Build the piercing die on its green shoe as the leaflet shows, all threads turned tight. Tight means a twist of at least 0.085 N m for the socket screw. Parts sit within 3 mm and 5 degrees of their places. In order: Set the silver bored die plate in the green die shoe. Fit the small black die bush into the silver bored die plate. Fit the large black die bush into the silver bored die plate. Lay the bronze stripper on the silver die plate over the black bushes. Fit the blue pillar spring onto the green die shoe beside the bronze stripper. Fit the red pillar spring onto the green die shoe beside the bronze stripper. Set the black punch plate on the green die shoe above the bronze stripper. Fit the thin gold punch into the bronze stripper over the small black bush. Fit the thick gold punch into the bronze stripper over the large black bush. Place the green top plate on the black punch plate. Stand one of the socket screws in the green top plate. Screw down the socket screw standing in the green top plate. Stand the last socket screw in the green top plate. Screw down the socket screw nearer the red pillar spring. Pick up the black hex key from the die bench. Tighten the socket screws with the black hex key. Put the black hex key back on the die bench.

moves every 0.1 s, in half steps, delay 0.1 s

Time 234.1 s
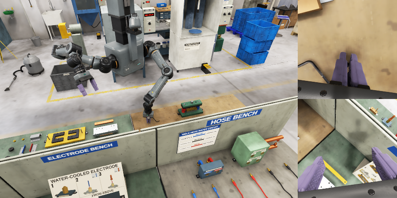C539 R410666466541581457460474412094e335633551 L496807538500600496401500514009e545696583

L576454534465490506500
L584456539461488505500e614462607
L586460539459488503500
L590464541459490503500
L589464543459490503500e573500670
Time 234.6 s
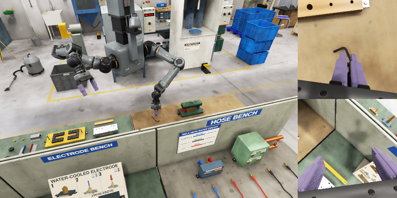C539 R410666466541581457460474412094e334633551 L518795547499592462400500504009e574687614

L592462542458488501500e552524698
L592464542458488499500e523532700
L596464542458488497500e499526685
L597462544458488497500e484512659
L597460544458490495500
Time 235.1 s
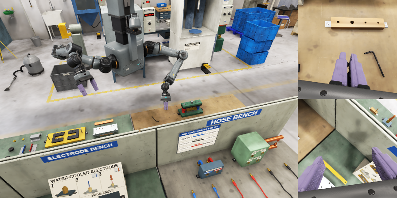C539 R410666467541581457460474412094e335633551 L543784559505572431400499492009e579692663

L597460544459490493500
L597460546459488493500
L595462548457488493500
L597464548459490491500
L595466548459490491500
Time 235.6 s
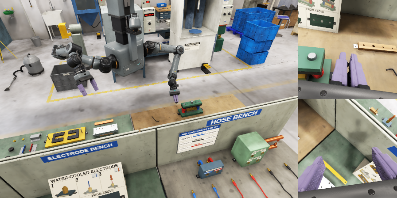C539 R410666467541581457460474412094e335633551 L569773572517540410402500482009e574689684

L591474546461490491500e491518505
L572492537469490492500e496530487
L549510524477494493500e497536479
L523518513e499532480
L506518503496498500500
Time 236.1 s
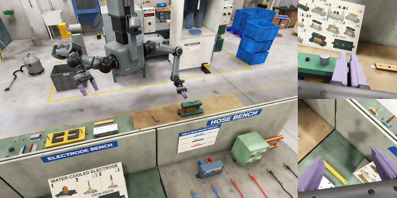C539 R410666466541581457460474412094e335633551 L588770582525512404403500475009e572696682

hold
L498504500
hold
hold
L504502486
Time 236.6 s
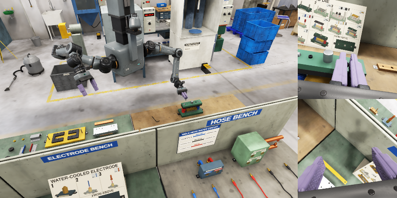C539 R410666467541581457460474412094e335633551 L588771582526511404404500474009e572697681

L508502469
L512502455
L512504453
L508510467
L504512484
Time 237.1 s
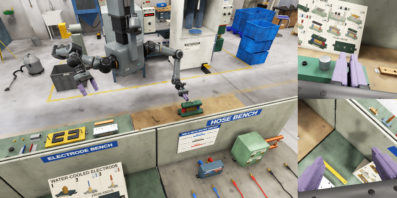C539 R410666466541581457460474412094e335633551 L591772573526511404403500474009e573700675

L500514496
L500516500
L500518500
L500518500
L500510500
